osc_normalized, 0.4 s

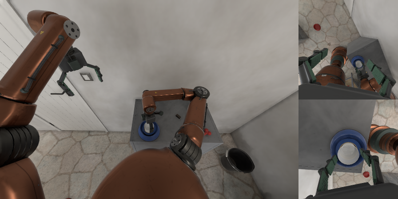R 328 -300 97, 0 0 -100, -91 42 0, 88. L 576 -92 469, 0 0 -100, 0 -100 0, 138. Camera 72 -55 825, 47 -45 -76, -69 -72 0

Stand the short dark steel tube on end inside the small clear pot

[-0.025, -0.086, 0.121, -0.014, 0.036, -0.085, -0.28, 0.000, 0.000, 0.000, 0.000, 0.000, 0.000, -1.00]
